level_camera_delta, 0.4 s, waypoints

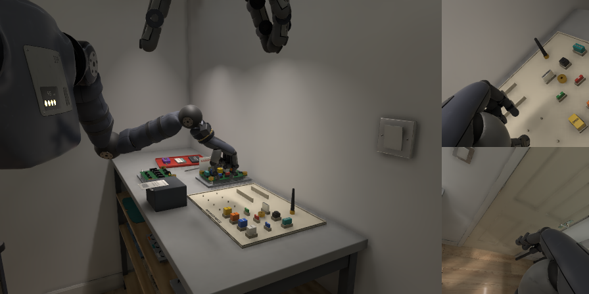R -9 -40 304, 0 100 0, 100 0 6, 96, tips 15 -12 123, 21 106 124, 4 106 125, -13 107 122, -28 104 102. L 11 301 932, 0 100 0, -95 0 -31, 18, tips 15 -23 124, 15 -70 125, 6 -43 74, -10 -40 66, -22 -39 59. Base. Camera 414, 0 21 98, 100 0 0

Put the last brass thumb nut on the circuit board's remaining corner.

R500500500500500500500 L605540428500527499499t500500500i500500500m500500500r500500500l500500499 B500500500
